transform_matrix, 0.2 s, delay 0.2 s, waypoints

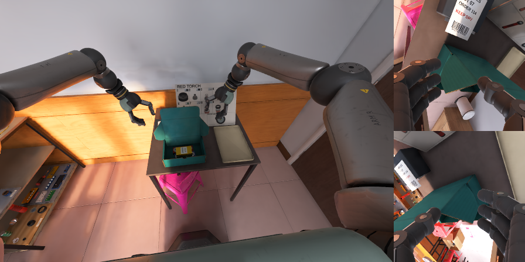R 679 -159 1046, 3 43 -90, -38 -83 -40, 51, tips 0 -35 145, 23 33 146, 0 33 147, -23 33 147. L 677 185 1044, 3 -42 -91, 40 -82 40, 50, tips 0 35 145, 23 -33 147, 0 -33 147, -23 -33 147. Base. Camera 136 -9 1487, 68 -8 -73, -12 -99 0
right matrix: 0.924 -0.381 0.028 0.679 -0.356 -0.832 0.427 -0.159 -0.139 -0.404 -0.904 1.046; gripper: 0.051; thumb: 0.000 -0.035 0.145; index: 0.023 0.033 0.146; middle: 0.000 0.033 0.147; ring: -0.023 0.033 0.147
left matrix: 0.915 0.402 0.034 0.677 0.377 -0.825 -0.421 0.185 -0.142 0.398 -0.906 1.044; gripper: 0.050; thumb: 0.000 0.035 0.145; index: 0.023 -0.033 0.147; middle: 0.000 -0.033 0.147; ring: -0.023 -0.033 0.147
base: 0.000 0.000 0.000

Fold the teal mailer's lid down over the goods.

right matrix: 0.924 -0.382 0.026 0.679 -0.356 -0.832 0.426 -0.154 -0.141 -0.403 -0.904 1.041; index: 0.023 0.033 0.147; middle: 0.000 0.033 0.146; ring: -0.023 0.032 0.146
left matrix: 0.914 0.405 0.031 0.677 0.380 -0.824 -0.420 0.180 -0.144 0.395 -0.907 1.040; thumb: 0.000 0.034 0.144
base: 0.000 -0.001 0.001
